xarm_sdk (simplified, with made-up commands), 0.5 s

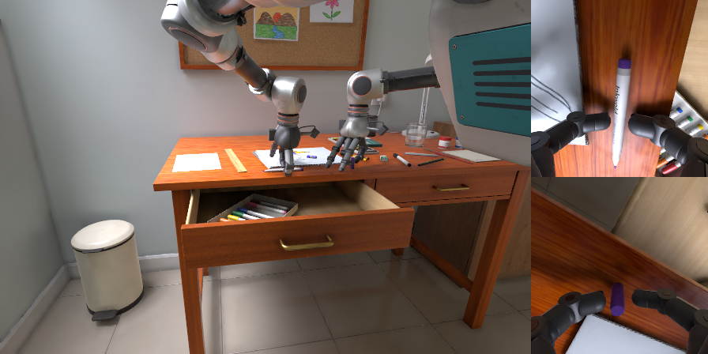R 662 -39 766, 0 0 -100, -56 83 0, 23, tips 0 -22 129, 23 102 129, 0 19 131, -23 102 129. L 666 177 753, 16 0 -99, -99 2 -16, 15, tips 0 17 129, 23 -103 129, 0 -16 131, -23 -103 129. Base. Camera -137 375 1013, 93 -16 -32, -17 -99 0
right.set_servo_cartesian([661.8, -39.3, 766.3, 179.7, 0.1, -145.7])
right.set_gripper_position(156)
right.move_thumb(0.0, -21.8, 129.1)
right.move_index(23.0, 102.4, 128.8)
right.move_middle(0.0, 19.1, 130.7)
right.move_ring(-23.0, 102.4, 128.8)
left.set_servo_cartesian([666.4, 176.9, 752.9, -171.1, 0.1, -91.2])
left.set_gripper_position(102)
left.move_thumb(0.0, 17.2, 128.8)
left.move_index(23.0, -102.7, 128.9)
left.move_middle(0.0, -15.6, 130.7)
left.move_ring(-23.0, -102.7, 128.9)
base.move(0.0, 0.0, 0.0)

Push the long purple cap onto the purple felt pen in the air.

right.set_servo_cartesian([663.6, -37.0, 766.4, 180.2, 0.2, -146.2])
right.set_gripper_position(57)
right.move_thumb(0.0, -15.0, 129.4)
right.move_index(23.0, 102.8, 128.6)
right.move_middle(0.0, 9.9, 130.7)
right.move_ring(-23.0, 102.8, 128.6)
left.set_servo_cartesian([666.6, 177.1, 751.6, -171.0, 0.0, -91.2])
left.set_gripper_position(9)
left.move_thumb(0.0, 11.7, 128.8)
left.move_index(23.0, -103.3, 128.1)
left.move_middle(0.0, -6.4, 130.7)
left.move_ring(-23.0, -103.3, 128.1)
